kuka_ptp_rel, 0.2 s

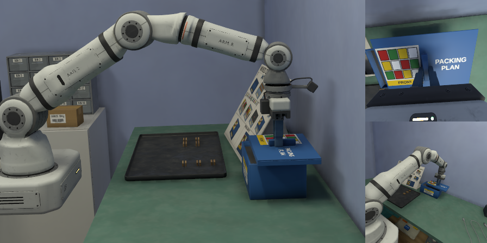R joints 6 51 57 0 72 -7, 756 -75 141, 0 1 -100, 1 -100 -1, 13. Torso joints 472. Base. Camera 572 -1500 520, -4 98 -22, 100 4 -4

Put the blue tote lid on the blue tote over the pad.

PTP_REL {A1 -1.36, A2 0.47, A3 -0.86, A4 1.17, A5 2.70, A6 1.10}
GRIP(0.0)
